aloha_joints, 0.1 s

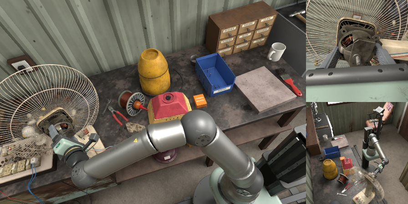R joints 40 28 38 87 -105 64 -1, 658 -314 374, 42 -89 -18, -34 2 -94, 80. Torso joints 440. Camera 332 111 975, -5 -59 -81, -96 26 -13
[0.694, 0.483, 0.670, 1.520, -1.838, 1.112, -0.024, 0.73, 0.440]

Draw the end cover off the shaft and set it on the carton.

[0.694, 0.485, 0.679, 1.497, -1.785, 1.118, -0.067, 0.64, 0.440]
